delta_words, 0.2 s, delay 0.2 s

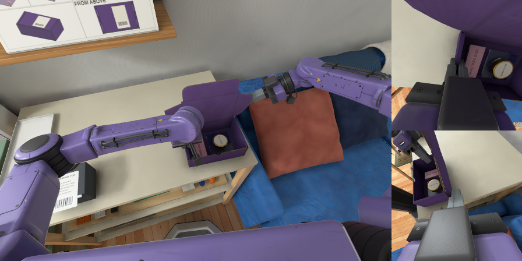R 197 506 463, -82 57 -7, -8 0 100, 0. L -37 580 316, -6 97 25, 98 0 22, 9. Base. Head -6 57. Camera 1420, 0 84 54, 100 0 0

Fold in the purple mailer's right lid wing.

R right 3 near 37 cw 11 tipright 2 L right 0 tipaway 0 close 9 B500500500 E500499
